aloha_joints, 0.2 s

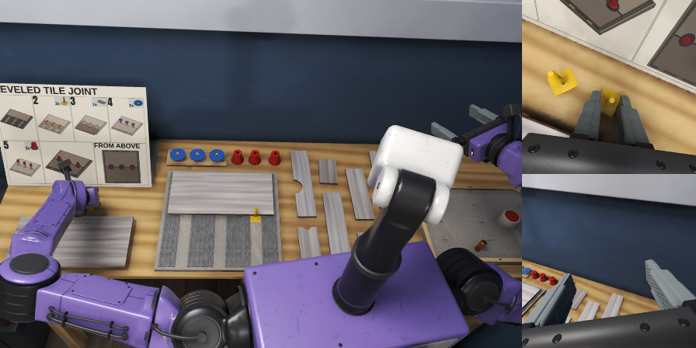R joints 147 122 77 144 61 76 -17, 416 -375 393, 94 16 -29, 22 -95 21, 94. L joints 127 72 24 87 86 33 7, 576 532 33, 54 4 -84, 7 -100 0, 24. Torso joints 732. Base. Camera -183 236 1048, 60 -16 -78, -19 -98 6
[2.215, 1.257, 0.415, 1.511, 1.504, 0.579, 0.128, 0.26, 2.572, 2.133, 1.339, 2.510, 1.062, 1.327, -0.288, 1.00, 0.732, 0.000, 0.000, 0.000]

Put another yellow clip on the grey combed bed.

[2.199, 1.247, 0.420, 1.503, 1.513, 0.566, 0.131, 0.26, 2.572, 2.134, 1.339, 2.510, 1.062, 1.327, -0.289, 1.00, 0.732, 0.000, 0.000, 0.000]
